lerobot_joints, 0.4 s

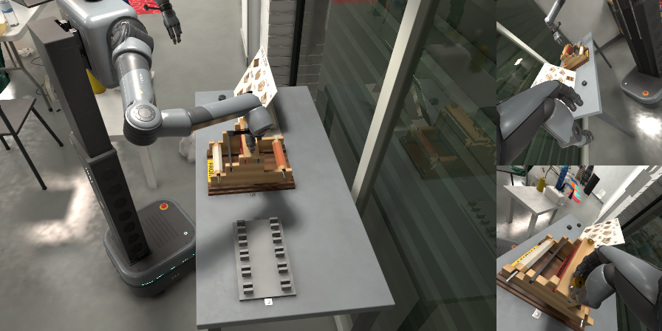R joints -45 63 26 115 104 -63 -70, 314 -464 222, 2 0 -100, 55 84 1, 18, tips 16 29 122, 25 63 124, 6 64 124, -14 43 57. L joints 34 73 -40 73 122 -83 -104, 517 417 247, 8 -9 -99, 16 98 -7, 52, tips 17 -12 124, 27 -81 125, 6 -81 125, -13 -40 66. Torso joints 850. Base. Camera -321 -1236 1105, 45 56 -70, 78 -63 0
{"right_j1.pos": -44.7, "right_j2.pos": 63.1, "right_j3.pos": 26.3, "right_j4.pos": 115.0, "right_j5.pos": 103.5, "right_j6.pos": -63.0, "right_j7.pos": -69.9, "right_grip.pos": 19, "right_thumb_x.pos": 15.6, "right_thumb_y.pos": 29.2, "right_thumb_z.pos": 122.4, "right_index_x.pos": 25.0, "right_index_y.pos": 62.9, "right_index_z.pos": 123.7, "right_middle_x.pos": 5.6, "right_middle_y.pos": 64.4, "right_middle_z.pos": 124.2, "right_ring_x.pos": -13.5, "right_ring_y.pos": 42.6, "right_ring_z.pos": 56.5, "left_j1.pos": 34.2, "left_j2.pos": 72.6, "left_j3.pos": -39.6, "left_j4.pos": 73.1, "left_j5.pos": 122.4, "left_j6.pos": -82.5, "left_j7.pos": -103.5, "left_grip.pos": 54, "left_thumb_x.pos": 16.8, "left_thumb_y.pos": -12.5, "left_thumb_z.pos": 123.7, "left_index_x.pos": 26.7, "left_index_y.pos": -81.2, "left_index_z.pos": 124.7, "left_middle_x.pos": 5.6, "left_middle_y.pos": -80.9, "left_middle_z.pos": 124.7, "left_ring_x.pos": -13.1, "left_ring_y.pos": -40.2, "left_ring_z.pos": 66.2, "t1.pos": 850.1, "forward.pos": 0.0, "left.pos": 0.0, "turn_left.pos": 0.0}

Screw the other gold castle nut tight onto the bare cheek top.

{"right_j1.pos": -43.7, "right_j2.pos": 63.4, "right_j3.pos": 25.7, "right_j4.pos": 113.8, "right_j5.pos": 103.8, "right_j6.pos": -63.4, "right_j7.pos": -70.3, "right_grip.pos": 4, "right_thumb_x.pos": 18.6, "right_thumb_y.pos": 44.2, "right_thumb_z.pos": 118.4, "right_index_x.pos": 24.0, "right_index_y.pos": 55.0, "right_index_z.pos": 121.7, "right_middle_x.pos": 5.6, "right_middle_y.pos": 55.5, "right_middle_z.pos": 120.3, "right_ring_x.pos": -13.4, "right_ring_y.pos": 42.3, "right_ring_z.pos": 56.3, "left_j1.pos": 34.3, "left_j2.pos": 72.6, "left_j3.pos": -39.6, "left_j4.pos": 73.1, "left_j5.pos": 122.4, "left_j6.pos": -82.6, "left_j7.pos": -103.6, "left_grip.pos": 54, "left_thumb_x.pos": 16.7, "left_thumb_y.pos": -12.6, "left_thumb_z.pos": 123.7, "left_index_x.pos": 26.7, "left_index_y.pos": -81.4, "left_index_z.pos": 124.7, "left_middle_x.pos": 5.6, "left_middle_y.pos": -80.8, "left_middle_z.pos": 124.7, "left_ring_x.pos": -13.4, "left_ring_y.pos": -40.2, "left_ring_z.pos": 65.6, "t1.pos": 850.0, "forward.pos": 0.1, "left.pos": 0.0, "turn_left.pos": 0.0}
